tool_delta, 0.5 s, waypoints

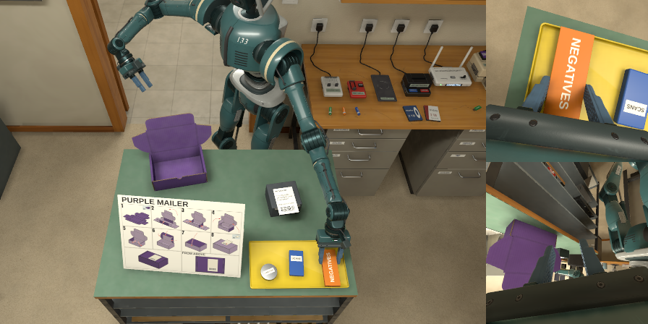R -403 1239 1307, 57 66 -49, 42 28 86, 40. L 346 1367 557, -1 88 -48, -100 -2 -1, 54. Base. Camera 2269, 2 81 59, 100 -2 0

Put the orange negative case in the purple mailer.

R500500500 L501537412494500511488 B500500500
